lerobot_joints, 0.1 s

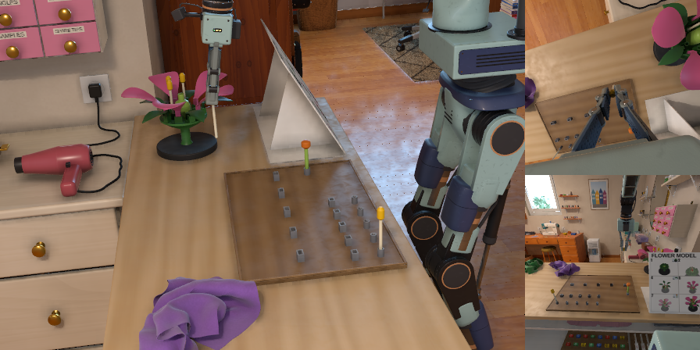R joints -35 49 -30 76 26 53 1, 644 176 1014, 15 1 -99, 1 -100 -1, 12. Torso joints 438. Base. Camera 650 1708 1527, -6 -90 -42, -99 10 -7
{"j1.pos": -34.8, "j2.pos": 48.8, "j3.pos": -30.0, "j4.pos": 75.8, "j5.pos": 25.5, "j6.pos": 53.1, "j7.pos": 0.5, "grip.pos": 9, "t1.pos": 438.4, "forward.pos": 0.0, "left.pos": 0.0, "turn_left.pos": 0.0}

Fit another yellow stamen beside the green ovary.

{"j1.pos": -28.3, "j2.pos": 48.4, "j3.pos": -29.2, "j4.pos": 74.6, "j5.pos": 25.2, "j6.pos": 54.2, "j7.pos": -4.8, "grip.pos": 5, "t1.pos": 438.4, "forward.pos": -0.1, "left.pos": -0.1, "turn_left.pos": 0.0}
